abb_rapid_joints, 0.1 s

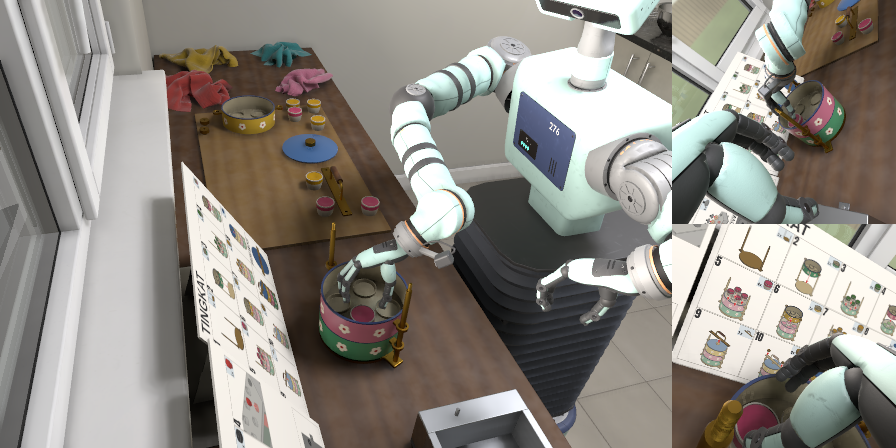R joints 101 0 -81 66 72 -98 149, 533 202 139, 22 26 -94, 93 -35 12, 49, tips 13 7 105, 18 69 105, 3 69 106. L joints -6 69 54 123 147 -114 19, 316 399 274, 6 -6 -100, -70 71 -9, 38, tips 13 -14 104, 18 -65 105, 4 -65 105. Torso joints 222. Base. Camera 781 778 796, -24 -74 -62, -96 27 5
T_ROB_R: MoveAbsJ [101.0,-0.3,-81.1,66.0,72.3,-97.9,149.3], vmax, fine, tool0;
T_ROB_R: g_MoveTo 49.1;
T_ROB_R: Set_thumb [13.4,7.3,104.8];
T_ROB_R: Set_index [17.7,69.3,105.3];
T_ROB_R: Set_middle [3.2,68.7,105.8];
T_ROB_L: MoveAbsJ [-6.4,68.8,54.2,123.5,147.4,-114.5,19.3], vmax, fine, tool0;
T_ROB_L: g_MoveTo 37.6;
T_ROB_L: Set_thumb [13.0,-14.4,104.3];
T_ROB_L: Set_index [17.7,-64.7,105.5];
T_ROB_L: Set_middle [3.6,-64.6,105.1];
Set_torso [222.1];
Set_base [0.0,0.0,0.0];

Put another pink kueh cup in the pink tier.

T_ROB_R: MoveAbsJ [106.3,2.3,-77.9,68.0,78.7,-101.8,148.7], vmax, fine, tool0;
T_ROB_R: g_MoveTo 54.0;
T_ROB_R: Set_thumb [12.4,6.3,104.7];
T_ROB_R: Set_index [17.7,71.8,105.2];
T_ROB_R: Set_middle [3.2,71.9,105.7];
T_ROB_L: MoveAbsJ [-6.4,69.0,54.5,123.4,147.6,-114.5,19.4], vmax, fine, tool0;
T_ROB_L: g_MoveTo 37.8;
T_ROB_L: Set_thumb [13.1,-14.1,104.4];
T_ROB_L: Set_index [17.7,-64.6,105.5];
T_ROB_L: Set_middle [3.6,-65.0,105.3];
Set_torso [220.6];
Set_base [0.0,0.1,0.0];
